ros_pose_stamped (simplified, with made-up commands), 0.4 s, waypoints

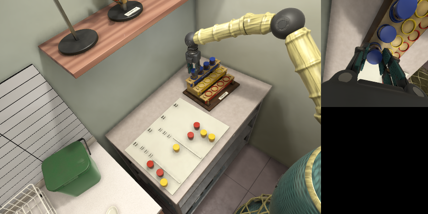R 896 -372 208, -1 0 -100, -99 -12 1, 36. Base. Camera 274 438 1123, 51 -38 -77, -74 -65 -16
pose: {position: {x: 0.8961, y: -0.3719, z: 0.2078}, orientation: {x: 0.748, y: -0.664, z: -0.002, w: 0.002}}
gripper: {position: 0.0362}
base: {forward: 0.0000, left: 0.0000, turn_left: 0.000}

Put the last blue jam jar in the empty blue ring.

pose: {position: {x: 0.8961, y: -0.3719, z: 0.2058}, orientation: {x: 0.748, y: -0.664, z: 0.001, w: -0.001}}
gripper: {position: 0.0334}
base: {forward: 0.0001, left: 0.0000, turn_left: 0.000}
